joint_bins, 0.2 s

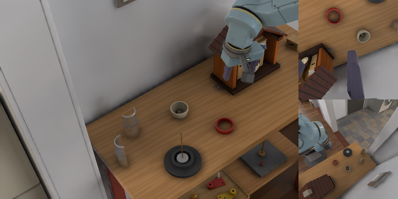R joints -29 22 9 96 -19 61 32, 484 306 266, 13 12 -98, 17 97 15, 70. Torso joints 475. Camera -135 897 1080, 60 -34 -72, -56 -82 -9

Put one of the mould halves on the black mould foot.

128 139 129 115 143 130 142 244 128
